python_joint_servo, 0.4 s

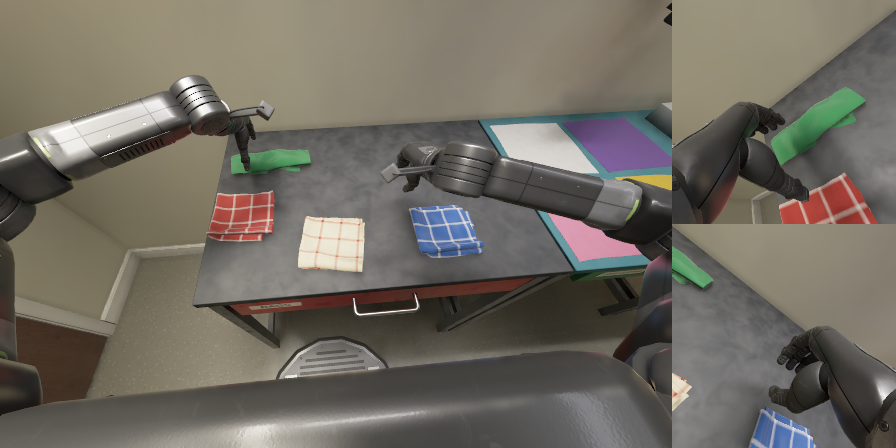R joints 65 58 -75 127 29 -75 73, 467 -203 973, 21 0 -98, 98 0 21, 31, tips 15 24 124, 21 70 125, 4 70 125, -13 70 122, -27 72 109. L joints 85 39 -89 91 50 -65 61, 597 170 975, 5 0 -100, -100 0 -5, 94, tips 15 8 124, 21 -101 126, 4 -101 125, -13 -102 121, -28 -100 105. Torso joints 332. Base. Head -5 56. Camera 71 -6 1410, 54 -5 -84, -9 -100 0
right.servo_j([1.143, 1.009, -1.316, 2.225, 0.498, -1.307, 1.278])
right.gripper.move(0.031)
right.move_thumb(0.015, 0.024, 0.124)
right.move_index(0.021, 0.070, 0.125)
right.move_middle(0.004, 0.070, 0.125)
right.move_ring(-0.013, 0.070, 0.122)
right.move_little(-0.027, 0.072, 0.109)
left.servo_j([1.476, 0.673, -1.556, 1.589, 0.880, -1.128, 1.073])
left.gripper.move(0.094)
left.move_thumb(0.015, 0.008, 0.124)
left.move_index(0.021, -0.101, 0.126)
left.move_middle(0.004, -0.101, 0.125)
left.move_ring(-0.013, -0.102, 0.121)
left.move_little(-0.028, -0.100, 0.105)
torso.move(0.332)
base.move(0.000, 0.000, 0.000)
head.move(-0.087, 0.976)

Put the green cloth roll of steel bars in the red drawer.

right.servo_j([1.143, 1.010, -1.316, 2.227, 0.497, -1.308, 1.279])
right.gripper.move(0.032)
right.move_thumb(0.015, 0.023, 0.124)
left.servo_j([1.431, 0.531, -1.550, 1.314, 0.891, -1.036, 0.982])
left.gripper.move(0.093)
left.move_index(0.021, -0.100, 0.126)
left.move_little(-0.028, -0.101, 0.104)
head.move(-0.085, 0.976)
